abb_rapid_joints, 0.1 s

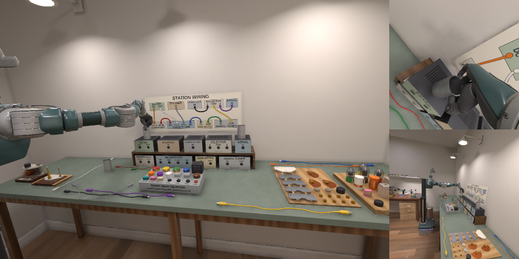R joints 84 40 -76 62 67 -61 6, 746 -271 265, 5 -17 -98, 97 25 0, 28, tips 16 18 107, 16 78 108, 6 45 63, -10 43 56, -22 42 51. Torso joints 771. Base. Camera -459 -892 529, 95 21 -21, 21 -98 -6
MoveAbsJ [84.1,40.3,-76.2,62.3,67.3,-60.7,5.6], vmax, fine, tool0;
g_MoveTo 28.4;
Set_thumb [16.5,17.8,106.9];
Set_index [16.0,77.8,108.1];
Set_middle [6.4,44.6,63.2];
Set_ring [-9.7,43.2,55.7];
Set_little [-22.1,42.0,51.1];
Set_torso [770.7];
Set_base [0.0,0.0,0.0];

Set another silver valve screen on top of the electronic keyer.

g_MoveTo 29.8;
Set_thumb [16.0,16.2,106.9];
Set_index [15.5,78.8,108.1];
Set_middle [6.4,44.6,63.0];
Set_ring [-9.8,43.4,55.5];
Set_little [-21.5,41.2,50.8];
Set_base [-0.1,0.0,0.0];
